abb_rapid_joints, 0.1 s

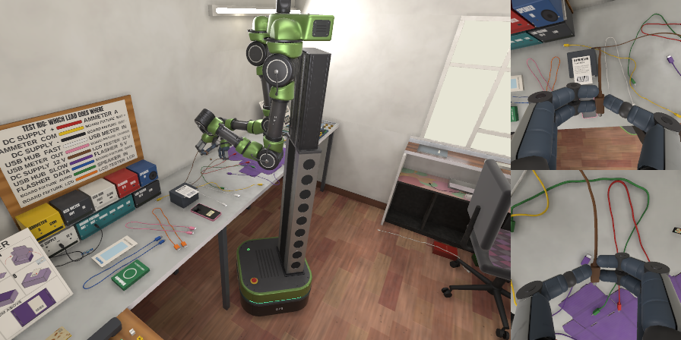R joints 36 -19 104 26 -109 39, 296 -318 908, 13 -7 -99, 27 -96 10, 6, tips 0 -13 127, 12 10 129, -12 10 130. L joints -29 -2 120 39 -110 70, 403 -36 1104, 35 -22 -91, -81 -56 -17, 6, tips 0 18 127, 12 -5 129, -12 -5 130. Torso joints 826. Base. Camera 353 1277 1757, -15 -85 -50, -99 16 2
T_ROB_R: MoveAbsJ [36.1,-18.7,104.3,25.8,-108.9,39.0], vmax, fine, tool0;
T_ROB_R: g_MoveTo 5.8;
T_ROB_R: Set_thumb [0.0,-13.1,126.8];
T_ROB_R: Set_index [11.5,9.7,129.1];
T_ROB_R: Set_middle [-11.5,10.0,130.4];
T_ROB_L: MoveAbsJ [-29.0,-2.0,120.1,38.8,-110.3,70.5], vmax, fine, tool0;
T_ROB_L: g_MoveTo 5.8;
T_ROB_L: Set_thumb [0.0,17.6,126.7];
T_ROB_L: Set_index [11.5,-5.2,129.5];
T_ROB_L: Set_middle [-11.5,-5.4,130.2];
Set_torso [825.6];
Set_base [0.0,0.0,0.0];

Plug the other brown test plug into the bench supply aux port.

T_ROB_R: MoveAbsJ [26.1,-19.8,109.6,27.0,-110.9,42.3], vmax, fine, tool0;
T_ROB_R: g_MoveTo 0.0;
T_ROB_R: Set_thumb [0.0,-8.9,124.9];
T_ROB_R: Set_index [11.5,6.1,127.2];
T_ROB_R: Set_middle [-11.5,5.2,127.8];
T_ROB_L: MoveAbsJ [-28.2,-4.9,128.0,39.3,-109.4,69.1], vmax, fine, tool0;
T_ROB_L: g_MoveTo 0.0;
T_ROB_L: Set_thumb [0.0,13.2,125.2];
T_ROB_L: Set_index [11.5,-2.0,127.1];
T_ROB_L: Set_middle [-11.5,0.2,126.9];
Set_base [0.0,-0.1,0.0];
